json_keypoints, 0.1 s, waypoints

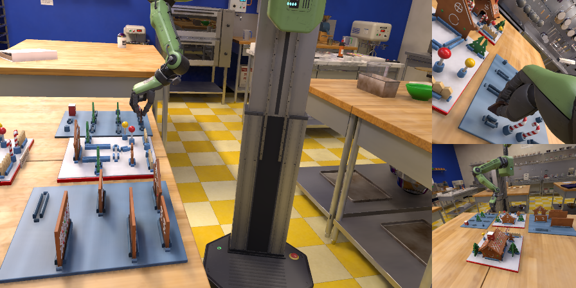R 154 -510 80, -9 -13 -99, 25 -96 10, 1, tips 15 39 124, 23 54 126, 7 55 125, -10 41 57. Base. Camera 1395 -171 471, -93 -4 -36, -8 99 8
{"arm": {"points": [165.3, -494.1, 198.2, 151.8, -499.7, 78.6, 157.0, -519.5, 80.7], "thumb": [14.9, 38.8, 124.4], "index": [23.4, 54.0, 125.9], "middle": [6.8, 54.9, 125.0], "ring": [-9.9, 41.0, 57.2]}, "base": [0.0, 0.0, 0.000]}

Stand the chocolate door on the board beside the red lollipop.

{"arm": {"points": [185.4, -484.1, 209.2, 176.3, -496.7, 89.8, 178.7, -516.2, 93.4], "thumb": [17.9, 59.4, 116.0], "index": [21.1, 43.1, 121.7], "middle": [5.7, 45.2, 120.1], "ring": [-9.9, 41.1, 57.0]}}
